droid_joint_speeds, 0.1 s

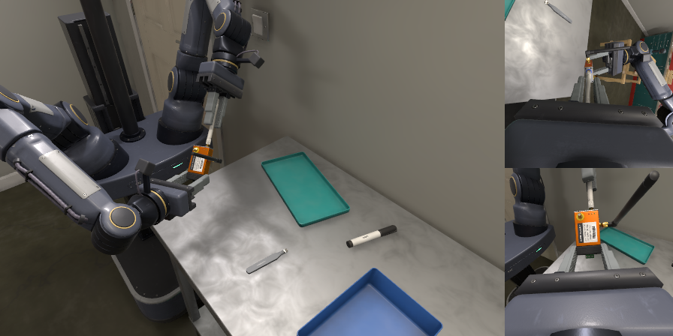R joints 8 48 13 79 41 85 51, 475 -20 158, -39 88 -26, 89 44 15, 44. L joints -15 0 1 112 17 41 -168, 428 72 251, 39 -59 -70, 4 -76 65, 17. Torso joints 481. Camera 984 -245 643, -60 47 -65, 62 78 -2

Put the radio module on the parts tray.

[0.01, 0.01, 0.01, 0.00, 0.02, 0.01, -0.01, 0.68, 0.00, 0.01, 0.00, 0.00, 0.02, -0.01, 0.48, 0.79, 0.000]
